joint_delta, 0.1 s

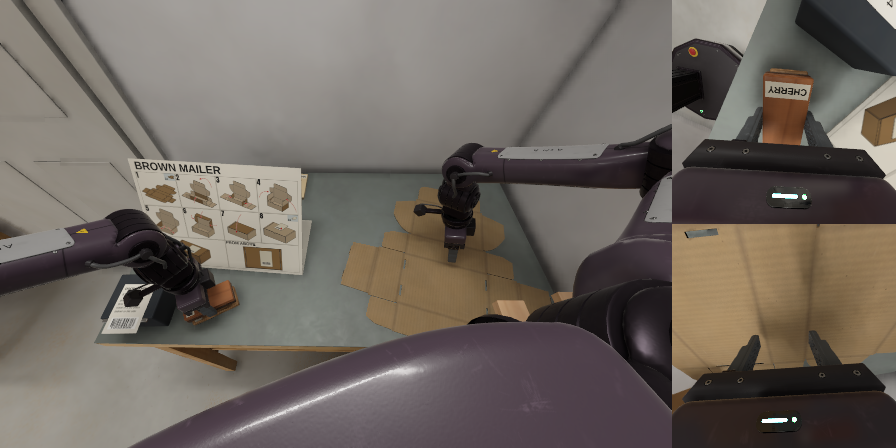R joints 96 71 -129 98 -72 -10 64, 357 -464 46, -16 -22 -96, 80 -59 0, 70. L joints 96 41 -125 105 -58 -4 -112, 433 196 50, 0 0 -100, 99 12 0, 55. Torso joints 754. Base. Head -20 54. Camera 124 -25 675, 54 -20 -81, -34 -94 0

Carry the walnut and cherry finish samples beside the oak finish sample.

L500499500498497499503485 B500500500
